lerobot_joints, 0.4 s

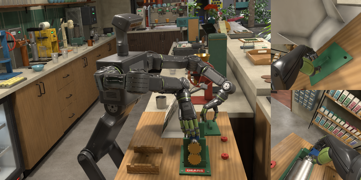R joints 102 35 -111 114 -116 100 -30, 481 -192 188, 18 5 -98, 40 -92 2, 22, tips 15 28 124, 21 66 125, 4 65 125, -12 63 122, -28 61 109. L joints 80 45 -104 73 121 -90 -143, 423 271 55, 3 -15 -99, 95 31 -2, 32, tips 15 -24 124, 21 -70 125, 4 -70 125, -12 -71 121, -28 -72 109. Torso joints 452. Base. Camera 861 -1384 767, -47 84 -28, 88 47 -7
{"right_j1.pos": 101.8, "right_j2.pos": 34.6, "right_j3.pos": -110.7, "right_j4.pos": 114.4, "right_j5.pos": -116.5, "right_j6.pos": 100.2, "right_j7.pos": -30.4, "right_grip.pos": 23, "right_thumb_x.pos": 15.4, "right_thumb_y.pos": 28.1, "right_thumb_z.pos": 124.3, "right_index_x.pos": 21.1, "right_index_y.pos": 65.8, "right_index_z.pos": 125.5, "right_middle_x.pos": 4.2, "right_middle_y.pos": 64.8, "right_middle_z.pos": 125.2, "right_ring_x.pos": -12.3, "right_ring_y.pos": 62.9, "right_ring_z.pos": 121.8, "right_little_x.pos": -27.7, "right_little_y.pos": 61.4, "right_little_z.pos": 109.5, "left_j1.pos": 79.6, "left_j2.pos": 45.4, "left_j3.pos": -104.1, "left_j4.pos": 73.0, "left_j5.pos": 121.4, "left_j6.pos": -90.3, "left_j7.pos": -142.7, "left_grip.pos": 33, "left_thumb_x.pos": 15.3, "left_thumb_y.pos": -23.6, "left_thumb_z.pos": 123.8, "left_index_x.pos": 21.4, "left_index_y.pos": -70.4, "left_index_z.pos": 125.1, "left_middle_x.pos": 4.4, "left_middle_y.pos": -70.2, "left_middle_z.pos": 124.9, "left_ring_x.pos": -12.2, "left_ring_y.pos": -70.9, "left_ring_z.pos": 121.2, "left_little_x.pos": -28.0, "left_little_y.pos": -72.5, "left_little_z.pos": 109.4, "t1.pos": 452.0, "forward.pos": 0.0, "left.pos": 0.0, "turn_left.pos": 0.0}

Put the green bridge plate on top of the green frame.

{"right_j1.pos": 101.1, "right_j2.pos": 34.4, "right_j3.pos": -111.2, "right_j4.pos": 114.2, "right_j5.pos": -117.2, "right_j6.pos": 99.7, "right_j7.pos": -30.5, "right_grip.pos": 7, "right_thumb_x.pos": 14.5, "right_thumb_y.pos": 50.2, "right_thumb_z.pos": 117.2, "right_index_x.pos": 20.2, "right_index_y.pos": 53.7, "right_index_z.pos": 121.9, "right_middle_x.pos": 4.0, "right_middle_y.pos": 59.5, "right_middle_z.pos": 123.3, "right_ring_x.pos": -11.7, "right_ring_y.pos": 58.0, "right_ring_z.pos": 120.0, "right_little_x.pos": -27.7, "right_little_y.pos": 61.4, "right_little_z.pos": 109.5, "left_j1.pos": 79.6, "left_j2.pos": 45.3, "left_j3.pos": -104.1, "left_j4.pos": 72.9, "left_j5.pos": 121.4, "left_j6.pos": -90.3, "left_j7.pos": -142.7, "left_grip.pos": 33, "left_thumb_x.pos": 15.4, "left_thumb_y.pos": -23.5, "left_thumb_z.pos": 123.8, "left_index_x.pos": 21.3, "left_index_y.pos": -70.5, "left_index_z.pos": 125.1, "left_middle_x.pos": 4.4, "left_middle_y.pos": -70.2, "left_middle_z.pos": 124.8, "left_ring_x.pos": -12.1, "left_ring_y.pos": -70.9, "left_ring_z.pos": 121.1, "left_little_x.pos": -27.9, "left_little_y.pos": -71.8, "left_little_z.pos": 109.4, "t1.pos": 452.0, "forward.pos": 0.2, "left.pos": 0.0, "turn_left.pos": 0.0}
